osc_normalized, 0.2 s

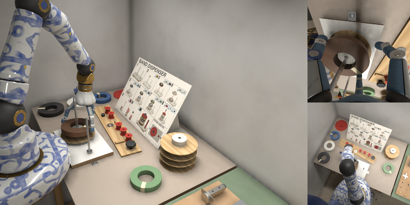R 346 195 65, -15 -7 -99, 90 -43 -10, 128, tips 0 -86 144, 45 27 149, -66 40 146. Base. Camera 55 -776 676, 50 74 -46, 84 -54 4

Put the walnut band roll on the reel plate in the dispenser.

[0.002, 0.003, -0.065, 0.000, 0.000, 0.000, -0.59, -0.003, -0.009, 0.001, 0.000, 0.000, 0.000, -0.009, 0.015, -0.001, 0.000, 0.000, 0.000]
